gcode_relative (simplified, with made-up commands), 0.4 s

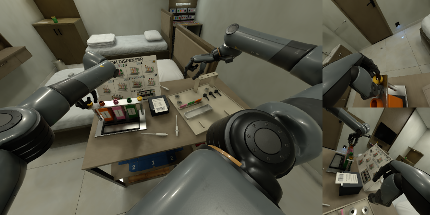R 432 -502 242, 16 30 -94, 82 48 29, 19, tips 17 22 124, 26 72 125, 6 44 75, -13 40 67. L 653 1 160, 0 1 -100, 3 -100 -1, 31, tips 17 -23 123, 26 -71 125, 6 -71 125, -13 -40 66. Base. Head -38 48. Camera 112 -50 564, 53 -41 -74, -61 -79 0

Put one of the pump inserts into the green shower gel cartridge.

T1 G91 G1 X0.0 Y0.0 Z0.0 A0.0 B0.0 C0.0 S19.4
T2 G91 G1 X0.6 Y-0.4 Z0.4 A-0.1 B0.2 C0.4 S30.6
